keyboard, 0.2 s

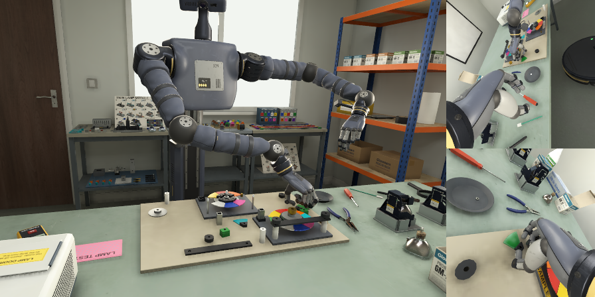R 280 427 888, 0 100 0, 91 0 -42, 17, tips 17 25 106, 17 69 108, 7 43 74, -10 40 66, -22 39 60. L 519 257 1124, 0 100 0, 67 0 74, 34, tips 15 -22 125, 23 -71 125, 7 -72 125, -9 -40 66, -21 -39 59. Base. Camera 444, 1 24 97, 100 -3 0

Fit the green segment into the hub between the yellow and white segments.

R> f5 s1
